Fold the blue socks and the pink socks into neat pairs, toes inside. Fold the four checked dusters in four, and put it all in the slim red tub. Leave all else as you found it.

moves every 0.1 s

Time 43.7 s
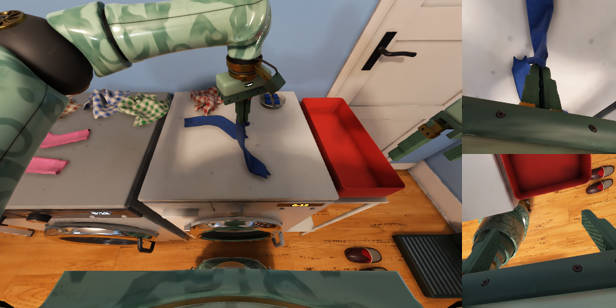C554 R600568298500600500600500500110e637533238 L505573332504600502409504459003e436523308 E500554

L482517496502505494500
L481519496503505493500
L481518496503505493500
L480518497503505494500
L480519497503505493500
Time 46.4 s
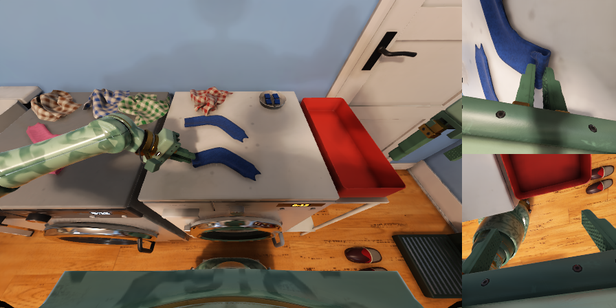C554 R600568298500600500600500500110e637533238 L466605322561577520427564478012e374561268 E500554

L500499499500500500500
L500500499500500500512
hold
L500499500
hold
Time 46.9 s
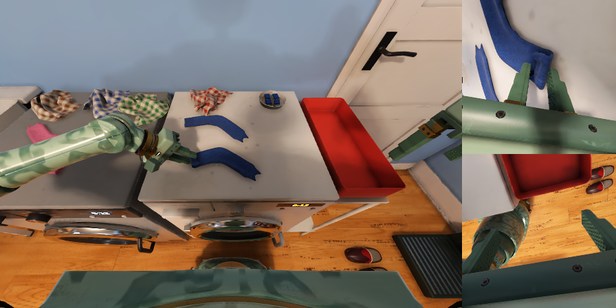C554 R600568298500600500600500500110e637533238 L466605322561577519427564478024e374561268 E500554

L495494498
L486486496
L479479495
L477476494
L482482495
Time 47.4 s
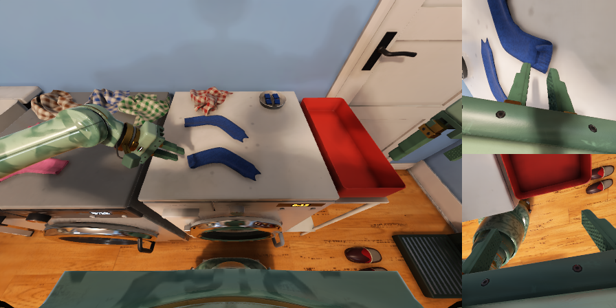C554 R600568298500600500600500500110e637533238 L457596320561577520427564477024e369555263 E500554

L491491497
hold
hold
hold
hold
R496500501500500500496 L501500500498496501500
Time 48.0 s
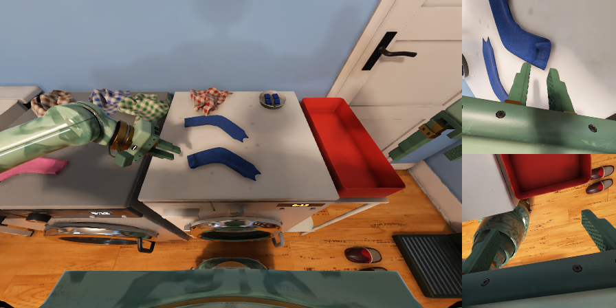C554 R600568298500600500600500500110e637533238 L456595320561577519427564478024e368553261 E500554

R492501504500501500489 L503500501496492503500
R489502506500502500500 L505499501494489504500
R486503508500502500493 L506499501493486505500
R485503508500503500500 L506500501492485506500
R484503509500503500493 L506500502492485506500
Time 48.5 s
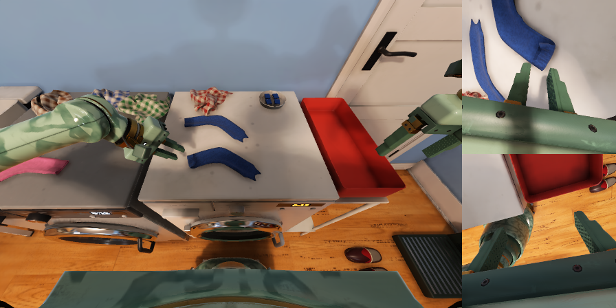C554 R593569302500600500600500496085e636533245 L459595321549584523430554453024e371553267 E500554

R484503509500502500500 L507500501492485506500
R484503509500502500494 L507500501492485506497
R484503508500503500500 L506499501492484506500
R484502508500503500493e495505518 L506499501492485506500
R484502508500502500500e494505519 L506500500492485506500
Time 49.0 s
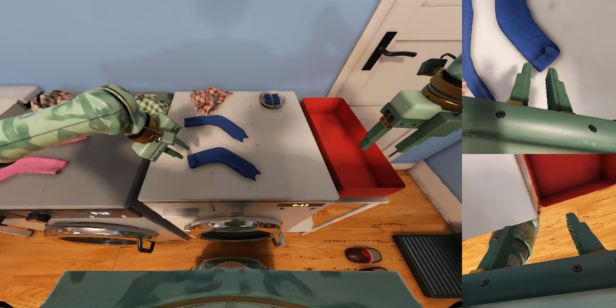C554 R584571307500600500600500491072e633533255 L462595322533592522442538428021e378552278 E500554

R484503509500502501493e493501518 L507500501492485506500
R485503509500503501500 L507499501492485506500
R485502508500503500493 L507499501492484506500
R484503508500502500500 L506500501492484506500
R484503509500502500493 L506500501492485506497
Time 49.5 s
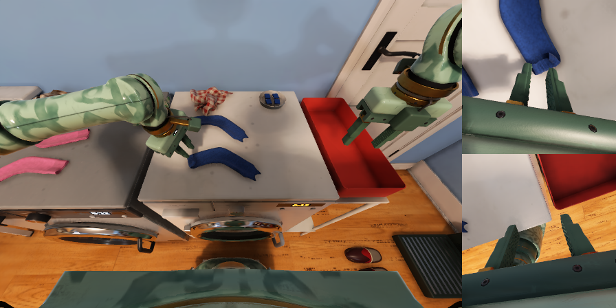C554 R577573311500600499599500487058e630534264 L465595322519597517460523411021e387547289 E500554

R484503508500503500500 L506500501492485506497
R484502508501503500493 L506499501492485506500
R484502508501502500500 L506499501492485506500
R484502509500502500494 L506499501492485506500
R486502508500502501500 L507501501493485506500
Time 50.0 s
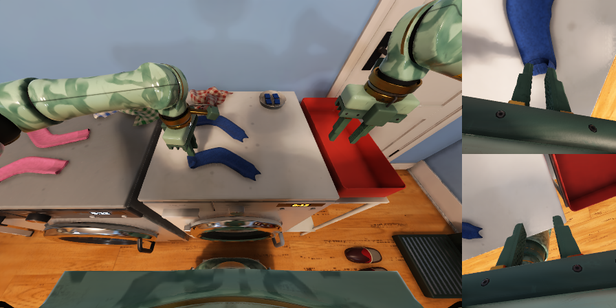C554 R568574316501600499598499482038e625534273 L469595323504600504488505401018e397541297 E500554

R487502507500502501500 L508503501494484505500
R492502503 L509507501496483503500
R497500501 L510512501498482501500
L511515502500482500500
L511515501500483500500
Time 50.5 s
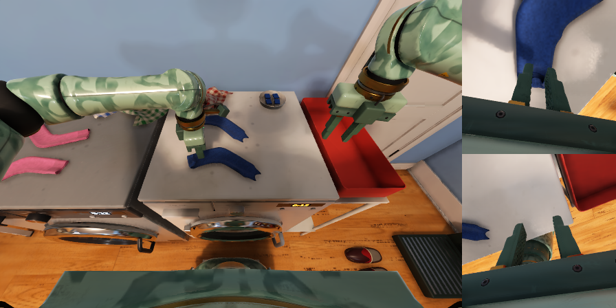C554 R565575318500600499598500481038e623534276 L474600324500600500517500401018e406539302 E500554

R500500499 L506515500500487500500
L502515499500491499500
L494513498500495500500
L487509496
L483504494
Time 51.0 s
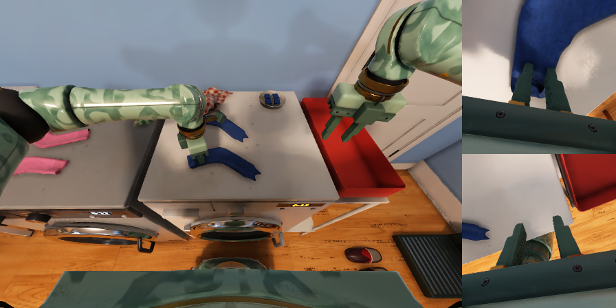C554 R565575318500600499598500481038e623534276 L472607323499600499532500405018e405543301 E500554

L480501493
L479500493
L479500493
L479500493
L479500493500500500500
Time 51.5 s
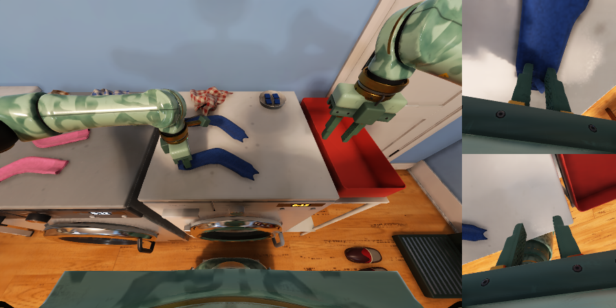C554 R565575318500600499598500481038e623534276 L461608320500600500532500405018e395543295 E500554

L479500493
L480499493
L480495494
L481489495
L485482498
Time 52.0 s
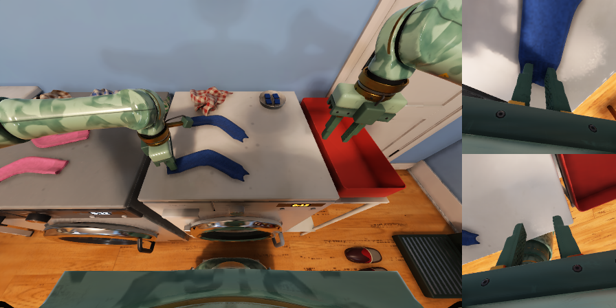C554 R565575318500600499598500481038e623534276 L450605317500600500532500405018e386542288 E500554

L489478500500500500500
L493480500
L496486500
L498493500
hold
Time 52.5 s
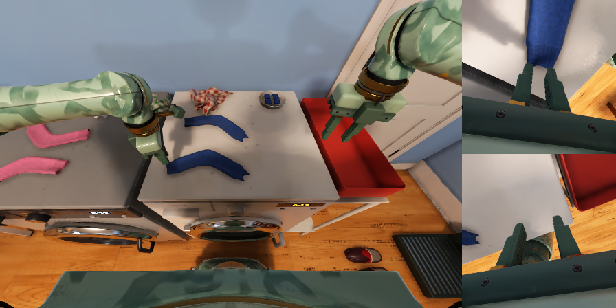C554 R565575318500600499598500481038e623534276 L448598317500600500532500405018e383537286 E500554

hold
R493501503500497500500 L500498505500501500500
R485504507500493500497 L501497512500502500504
R476507512500488500500 L501497518500502500500
R471509515501485500500 L502497522500503500500
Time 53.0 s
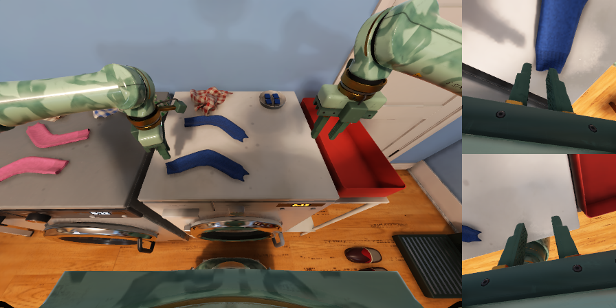C554 R558577321500600499600500493035e618535281 L448597323500600499529499404022e385537288 E500554

R468509515501484500500 L502496523501504500500
R468509515500484500497e473513525 L502496523501504500504
R468509515500484500500 L502496523500503500500
R468509515501484501500 L502496523500503500503
R469509516501484501500 L502495523501503500500
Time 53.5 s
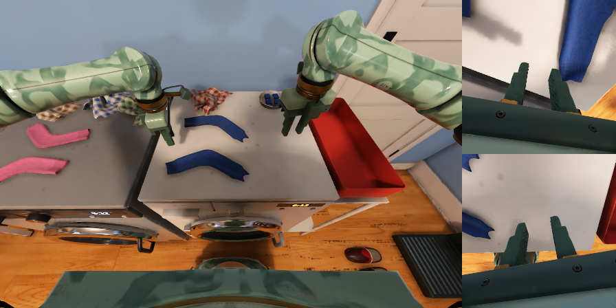C554 R541583330500600499597500523032e604541294 L449595335500600499523499403029e391537292 E500554

R468509516501484500497 L502495523501503500500
R468509515501484500500 L502496524501503500500
R469509515501485500500 L502497524501503500503
R470512516500486501500e468517512 L503500524500503500500
R472515517501487501500e467519510 L504505525
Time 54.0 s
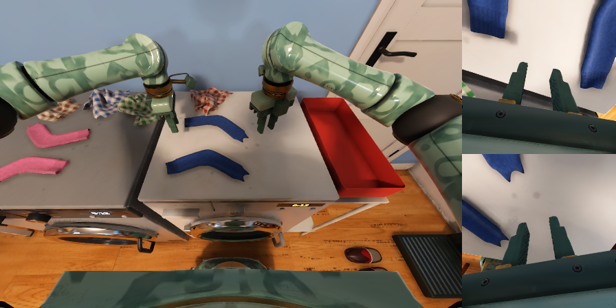C554 R524589338500600499587500549029e587547303 L450594349500600499518499402032e398537298 E500554

R473517518501487500500e467519507 L505510528501501500500
R474518518501488500500 L505512529
R474519518501489500500 L505513529
R475520518501489501500 L505513529
R476519518501489501500 L505513528
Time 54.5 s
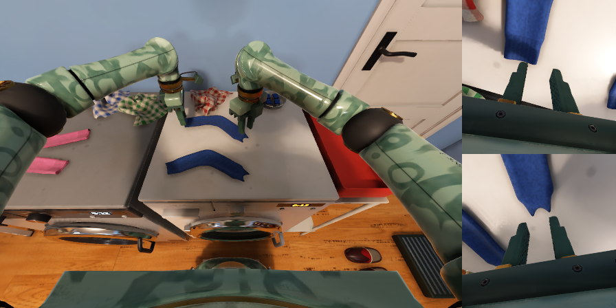C554 R510599348500600499574501567029e569556305 L453600364500600499517499401032e412542304 E500554

R478518516501490500500 L505514524
R486517509501494500500 L503514515
R495515503 L501514505
R501513501 L500513500
R501511500 L500511499
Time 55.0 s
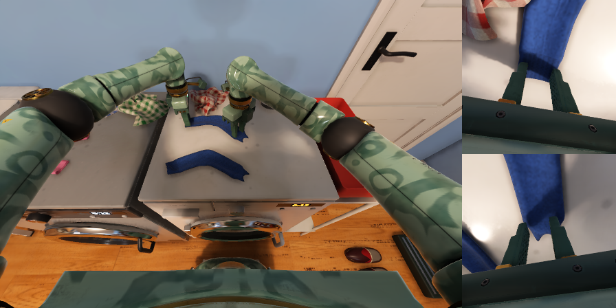C554 R506608352500600499569500572029e559561305 L454608370500600500517500401032e420547306 E500554

R500508500 L500508500
R500505500 L500505500
hold
R500500500500500500497
R500500500500500500509
